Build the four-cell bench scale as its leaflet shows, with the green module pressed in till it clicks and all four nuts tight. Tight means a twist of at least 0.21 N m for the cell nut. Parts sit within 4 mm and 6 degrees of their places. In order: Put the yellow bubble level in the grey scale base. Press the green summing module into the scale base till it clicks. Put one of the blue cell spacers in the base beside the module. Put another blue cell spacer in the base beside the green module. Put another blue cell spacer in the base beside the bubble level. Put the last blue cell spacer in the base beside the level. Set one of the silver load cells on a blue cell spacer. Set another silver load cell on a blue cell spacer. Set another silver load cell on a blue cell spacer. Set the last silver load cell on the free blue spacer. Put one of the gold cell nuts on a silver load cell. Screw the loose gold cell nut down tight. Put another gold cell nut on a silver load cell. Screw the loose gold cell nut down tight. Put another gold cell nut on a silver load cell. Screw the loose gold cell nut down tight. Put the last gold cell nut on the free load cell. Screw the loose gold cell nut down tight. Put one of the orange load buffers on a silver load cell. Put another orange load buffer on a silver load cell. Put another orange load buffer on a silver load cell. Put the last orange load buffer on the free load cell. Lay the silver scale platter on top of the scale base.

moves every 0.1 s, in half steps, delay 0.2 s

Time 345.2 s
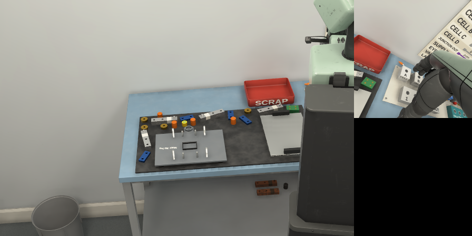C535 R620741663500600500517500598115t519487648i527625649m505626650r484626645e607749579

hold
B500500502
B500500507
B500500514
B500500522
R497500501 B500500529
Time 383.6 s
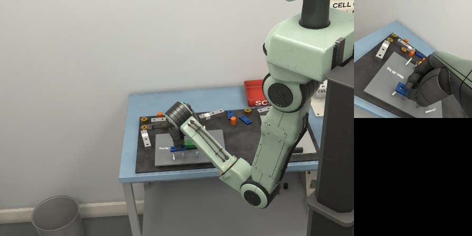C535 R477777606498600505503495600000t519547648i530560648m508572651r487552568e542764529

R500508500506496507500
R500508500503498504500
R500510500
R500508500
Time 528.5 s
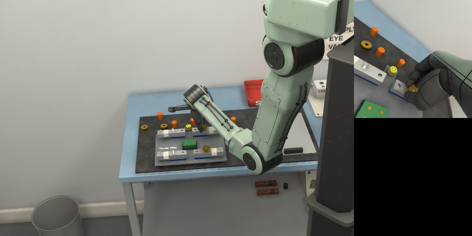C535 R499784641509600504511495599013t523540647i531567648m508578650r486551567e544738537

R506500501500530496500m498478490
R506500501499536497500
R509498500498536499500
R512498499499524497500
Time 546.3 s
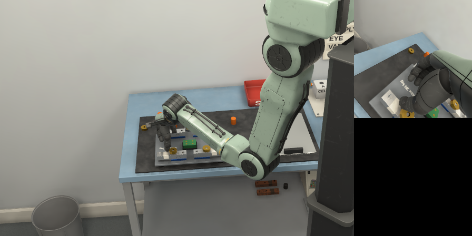C535 R466783618500600499470501595040t526526649i531586650m509585650r486548580e541738533

R518504453t496493501
R494504453t499490502
R480504457t502489502
R482504474t507492502
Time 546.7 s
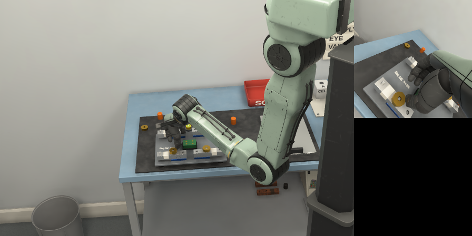C535 R473782615500600500470500595031t517535647i531586650m509585650r486548580e548740527

Rt507497501
Rt503502500
Rt501504499
hold
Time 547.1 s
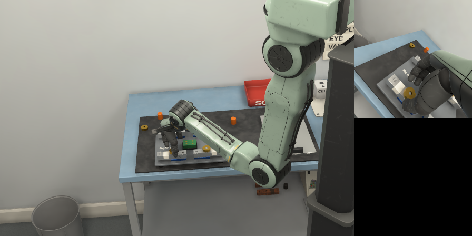C535 R470783608500600500470500595044t519523649i531586650m509585650r486548580e548740525

hold
R482500505t499502500
R465498512
R465498528
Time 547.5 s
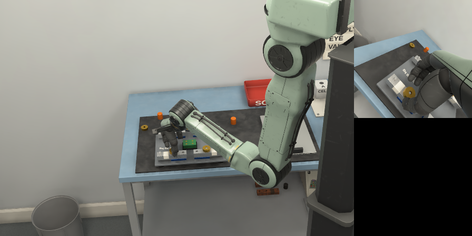C535 R471783608500600500470500595041t520526649i531586650m509585650r486548580e548740525

R478500541t501506499
R502500547t500508499
R525498545t497509499
R544500519
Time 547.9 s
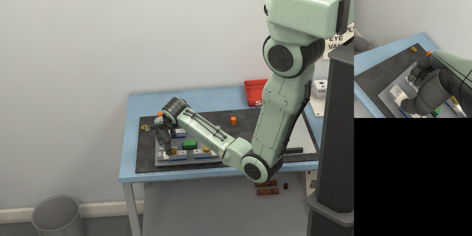C535 R464783613500600499470501595044t522522649i531586650m509585650r486548580e542739531

R549500490t496501500
R535500468t499496500
R513500458t500494501
R491502458t501493501
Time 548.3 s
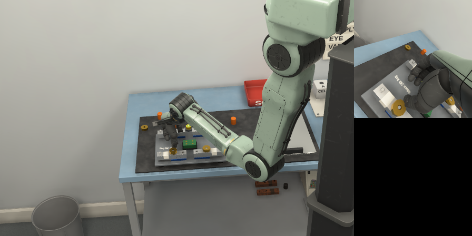C535 R472783618500600499470501595033t519533648i531586650m509585650r486548580e545739530

R474502466t503493501
R461502484t506495501
R456500504t506499500
R464500525t504502500
